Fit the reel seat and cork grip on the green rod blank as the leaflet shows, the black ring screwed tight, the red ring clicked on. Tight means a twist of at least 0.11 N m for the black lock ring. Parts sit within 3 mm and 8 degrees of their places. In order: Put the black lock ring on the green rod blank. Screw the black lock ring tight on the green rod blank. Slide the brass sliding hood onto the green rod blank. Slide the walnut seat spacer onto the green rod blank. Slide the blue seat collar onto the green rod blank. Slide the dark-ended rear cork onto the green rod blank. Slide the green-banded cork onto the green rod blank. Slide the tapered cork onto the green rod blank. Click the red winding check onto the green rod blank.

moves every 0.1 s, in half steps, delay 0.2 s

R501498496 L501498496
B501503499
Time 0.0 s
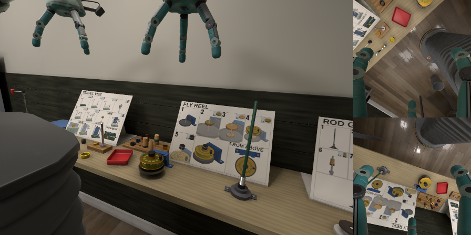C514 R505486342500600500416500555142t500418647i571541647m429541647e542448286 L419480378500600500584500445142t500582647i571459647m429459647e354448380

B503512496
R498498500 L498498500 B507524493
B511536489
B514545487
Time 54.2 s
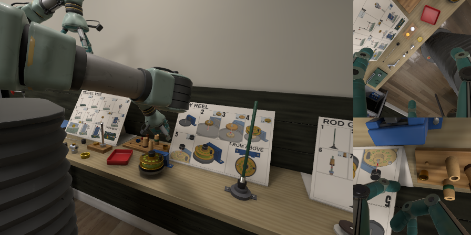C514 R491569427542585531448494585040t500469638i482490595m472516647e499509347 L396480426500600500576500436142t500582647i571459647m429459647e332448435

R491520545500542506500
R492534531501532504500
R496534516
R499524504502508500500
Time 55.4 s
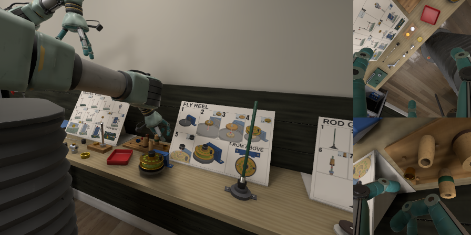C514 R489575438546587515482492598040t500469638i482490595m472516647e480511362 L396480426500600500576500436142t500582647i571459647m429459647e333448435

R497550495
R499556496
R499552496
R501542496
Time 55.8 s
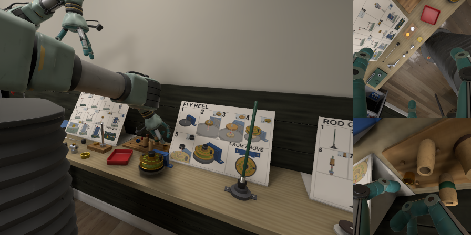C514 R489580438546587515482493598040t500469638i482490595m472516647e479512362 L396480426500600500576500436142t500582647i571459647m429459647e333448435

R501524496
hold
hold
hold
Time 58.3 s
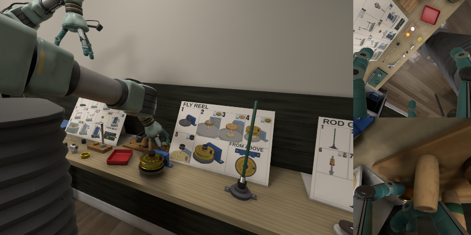C514 R490588437546587515482492598029t500478637i482490595m478512650e476517361 L396480426500600500576500436142t500582647i571459647m429459647e333448435

hold
Rm504499500
Rm504499500
hold
Rt500501498
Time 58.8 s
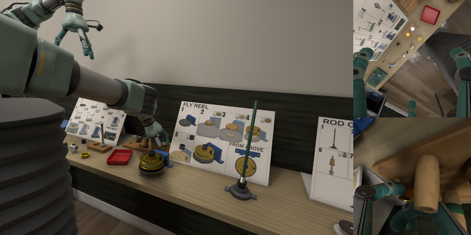C514 R490588437546587515482492598027t500478637i482490595m480510650e476517361 L396480426500600500576500436142t500582647i571459647m429459647e333448435

R500498498t500500499
Rt500499499
Rt500499499
hold
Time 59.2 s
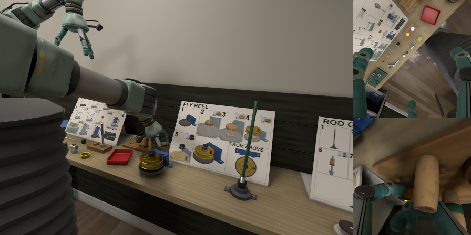C514 R490588438546587515482492598026t500478636i482490595m481509650e476517362 L396480426500600500576500436142t500582647i571459647m429459647e333448435

Rt500502498
Rt500504498
R499488496t500506497
R499470496t500506497
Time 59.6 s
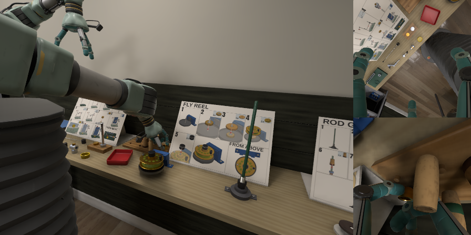C514 R490588438546587515482492598026t500478635i482490595m482509650e476517362 L396480426500600500576500436142t500582647i571459647m429459647e333448435

R500440498t500506498
R501412496t500504499
R503392486500496500500t500501501m503497499
R510382468500490500500t500498502
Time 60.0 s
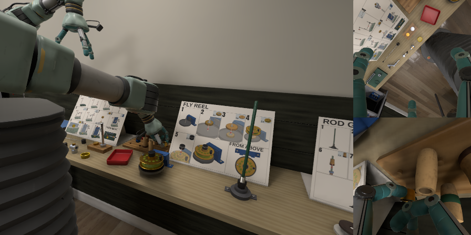C514 R490585438546587515482492598024t500482633i482490595m482512650e478515362 L396480426500600500576500436142t500582647i571459647m429459647e333448435

R518380445500482500500t500495503
R525382424500476500500t500493502m503497499
R529386410500470500500
R530388405500468500500t500501500
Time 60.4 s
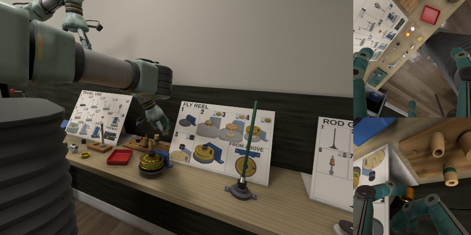C514 R491564433545587519475492597025t500479636i482490595m483511650e488503358 L396480426500600500576500436142t500582647i571459647m429459647e333448435

R535390402498466501500
R542392401498464500500
R550396401498462501500t500505499m502499500
R560402402500460500500t500505497m503498499
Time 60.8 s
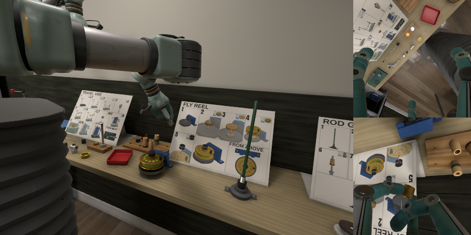C514 R496546418541587527458492590025t500477637i482490595m484511650e504490343 L396480426500600500576500436142t500582647i571459647m429459647e332448435

R572410403500456500500m504498499
R584418406500454500500t500503498e553466355
R592426408500452500500t500501498
R601434410500452500500
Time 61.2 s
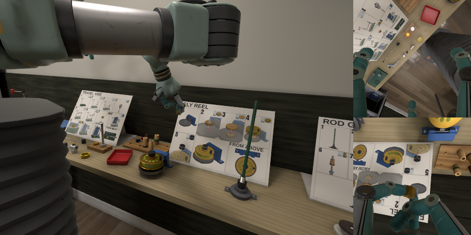C514 R506531403534587535438492578024t500480635i482490595m485513650e517481322 L396480426500600500576500436142t500582647i571459647m429459647e332448435

R605440413500450500500
R610446415500450500500
R612448417500450500500
R612450417500450500500
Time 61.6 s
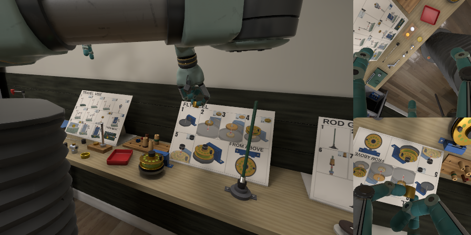C514 R522521388523587543419492558024t500479634i482490595m486513650e523478297 L397480426500600500576500436142t500582647i571459647m429459647e332448435

R611450419500448500500
R611450419500448500500
R611450421500448498500
R609450420500450498500
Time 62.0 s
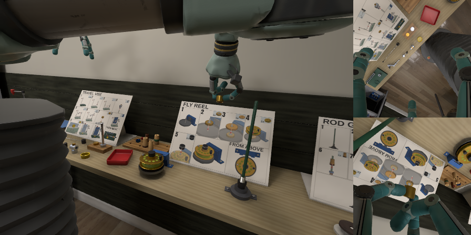C514 R541513375509588547406492533024t500479634i482490595m486513650e524478281 L397480426500600500576500436142t500582647i571459647m429459647e332448435

R596460430500454498500
R571482446500466498500
R544498466500478498500
R521504483500488498500
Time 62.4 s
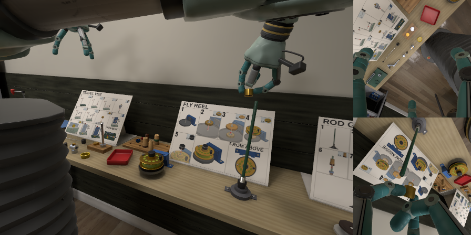C514 R558506363496587548401492507024t500479634i482490595m486513650e523475278 L397480425500600500576500436142t500582647i571459647m429459647e332448435

hold
hold
hold
hold
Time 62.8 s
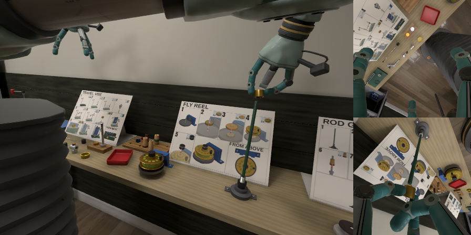C514 R562506360493587548400492499024t500479634i482490595m486513650e523475279 L397480425500600500576500436142t500582647i571459647m429459647e332448435

hold
hold
R494498500
R493498502
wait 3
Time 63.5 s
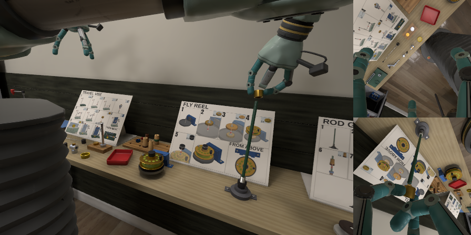C514 R562507360493587548400492499024t500479634i482490595m486513650e523475279 L397480425500600500576500436142t500582647i571459647m429459647e332448435

R500508502
R501520504
R503532505
R500540502
R498556500
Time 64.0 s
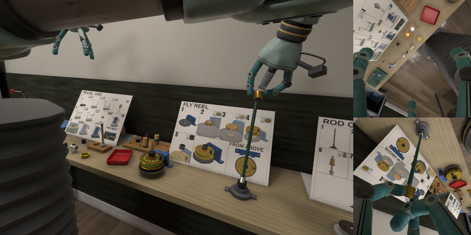C514 R562508361493587548400492499024t500479634i482490595m486513650e523475279 L397480425500600500576500436142t500582647i571459647m429459647e332448435

R496572499
R498590500
R498602500500500500500
R498612500
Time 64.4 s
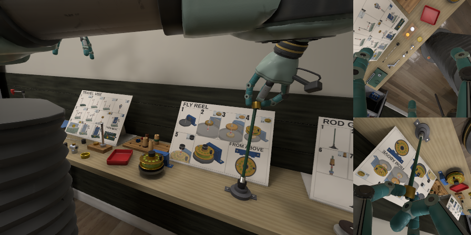C514 R562515361493587548400492499024t500479634i482490595m486513650e524480278 L397480426500600500576500436142t500582647i571459647m429459647e332448435

R496618499
R497620497e500552500
R497622497e499552504
R497620497e499550510
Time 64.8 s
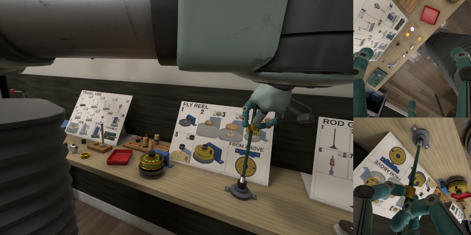C514 R563535361492588548400492499024t500479634i482490595m486513650e524489277 L397480425500600500576500436142t500582647i571459647m429459647e332448435

R496622499
R496610499
R496598499
R498576500
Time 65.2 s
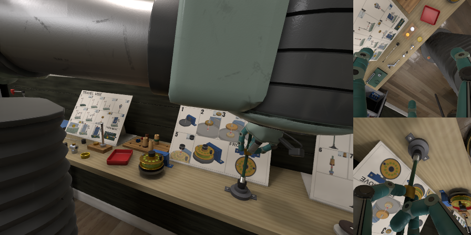C514 R563556361492587548400492499024t500479634i482490595m486513650e524497277 L397480425500600500577500436142t500582647i571459647m429459647e332448435

R498556500
R498532500
hold
R496502499
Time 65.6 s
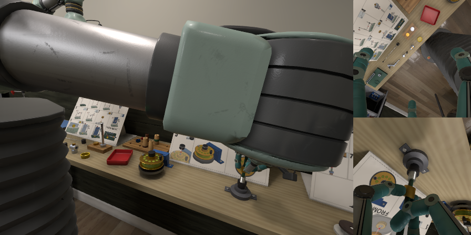C514 R562569361492587548400492499024t500479634i482490595m486513650e523504279 L397480426500600500577500436142t500582647i571459647m429459647e332448435

hold
hold
R498500500
R498504500
R496506499
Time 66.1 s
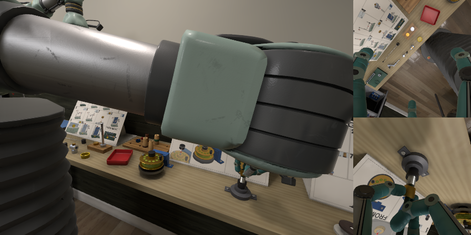C514 R562572361493587548400492499024t500479634i482490595m486513650e523505279 L397480425500600500576500436142t500582647i571459647m429459647e332448435

R496508499
R496506499
R498506500
hold
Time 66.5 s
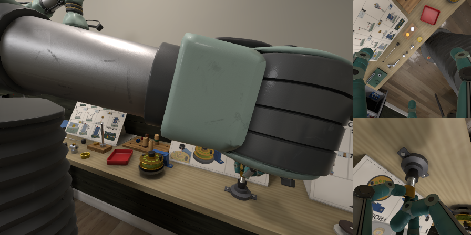C514 R562574361493587548400492499024t500479634i482490595m486513650e523506279 L397480426500600500576500436142t500582647i571459647m429459647e332448435

hold
Rt500499502m503497499
hold
Rt500500502m504497499
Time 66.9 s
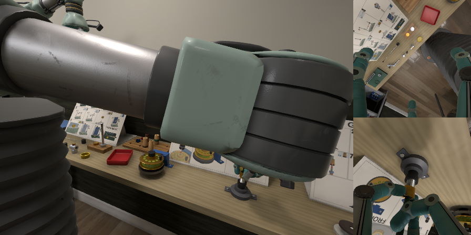C514 R562575361493587548400492499024t500479634i482490595m486512650e523506280 L397480426500600500576500436142t500582647i571459647m429459647e332448435

Rm504498499
Rt500502499
R496494499t500503498m504498499
R496496501
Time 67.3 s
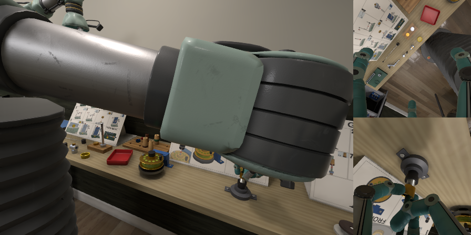C514 R562575361493587548400492499024t500478637i482490595m488512650e523506280 L397480426500600500576500436142t500582647i571459647m429459647e332448435

R496500499
R496508499
R496514499
R496516499
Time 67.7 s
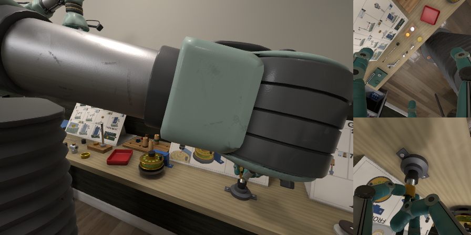C514 R562575361493587548400492499023t500479636i482490595m489513650e523506280 L397480426500600500576500436142t500582647i571459647m429459647e332448435

R498516500
R498514500
hold
hold
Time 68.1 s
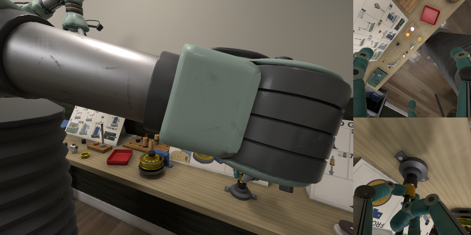C514 R562578361493587548400492499023t500479635i482490595m489513650e523508280 L397480425500600500576500436142t500582647i571459647m429459647e332448435

hold
hold
Rt500492502m496502500
Rm494498500
